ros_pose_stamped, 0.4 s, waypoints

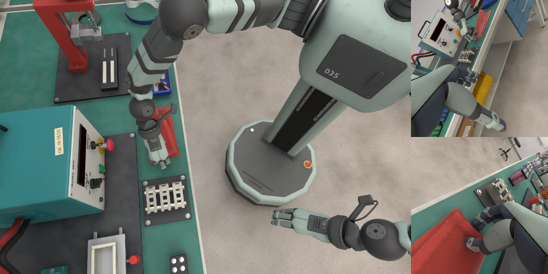R 485 -326 14, -6 -8 -99, 59 80 -10, 23, tips 12 21 104, 20 57 105, 5 57 105, -8 34 55. L 446 91 121, 0 -1 -100, -26 96 -1, 81, tips 13 10 103, 18 -89 104, 3 -89 105, -11 -90 102. Camera 637 -78 760, -35 -22 -91, -58 81 3
right_pose: {position: {x: 0.4847, y: -0.3264, z: 0.0141}, orientation: {x: -0.311, y: -0.949, z: 0.047, w: 0.019}}
right_gripper: {position: 0.0235}
right_thumb: {thumb_x: 0.0125, thumb_y: 0.0212, thumb_z: 0.1042}
right_index: {index_x: 0.0199, index_y: 0.0572, index_z: 0.1054}
right_middle: {middle_x: 0.0053, middle_y: 0.0574, middle_z: 0.1049}
right_ring: {ring_x: -0.0084, ring_y: 0.0336, ring_z: 0.0554}
left_pose: {position: {x: 0.4461, y: 0.0908, z: 0.1206}, orientation: {x: 0.132, y: -0.991, z: 0.005, w: 0.001}}
left_gripper: {position: 0.0806}
left_thumb: {thumb_x: 0.0126, thumb_y: 0.0103, thumb_z: 0.1033}
left_index: {index_x: 0.0177, index_y: -0.0890, index_z: 0.1043}
left_middle: {middle_x: 0.0034, middle_y: -0.0895, middle_z: 0.1053}
left_ring: {ring_x: -0.0106, ring_y: -0.0901, ring_z: 0.1021}

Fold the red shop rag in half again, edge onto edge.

right_pose: {position: {x: 0.4831, y: -0.3290, z: 0.0123}, orientation: {x: -0.312, y: -0.949, z: 0.046, w: 0.019}}
right_gripper: {position: 0.0105}
right_thumb: {thumb_x: 0.0124, thumb_y: 0.0260, thumb_z: 0.1043}
right_index: {index_x: 0.0199, index_y: 0.0475, index_z: 0.1055}
right_middle: {middle_x: 0.0053, middle_y: 0.0504, middle_z: 0.1049}
right_ring: {ring_x: -0.0084, ring_y: 0.0335, ring_z: 0.0550}
left_pose: {position: {x: 0.4465, y: 0.0906, z: 0.1205}, orientation: {x: 0.134, y: -0.991, z: 0.004, w: 0.002}}
